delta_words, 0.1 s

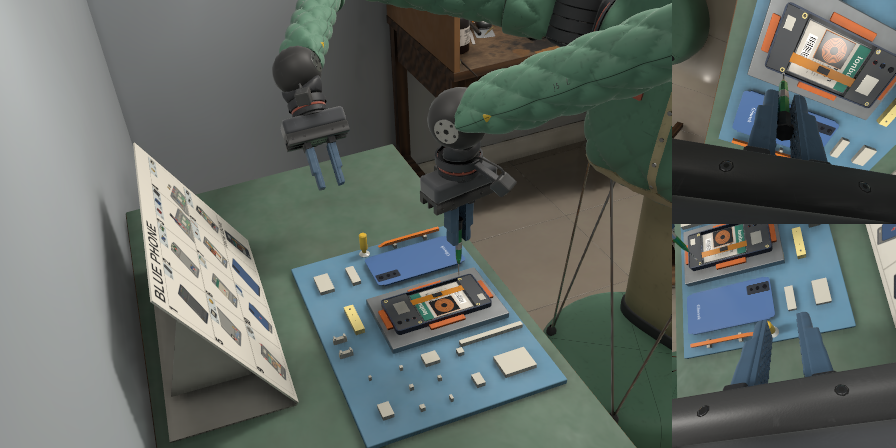R -78 671 1029, 22 71 -67, -95 0 -31, 24. L 126 701 887, 0 100 0, -89 0 -46, 12. Camera 829, -6 60 80, 99 10 0

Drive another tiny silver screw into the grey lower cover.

R right 0 L right 2 down 4 tipaway 0 close 12
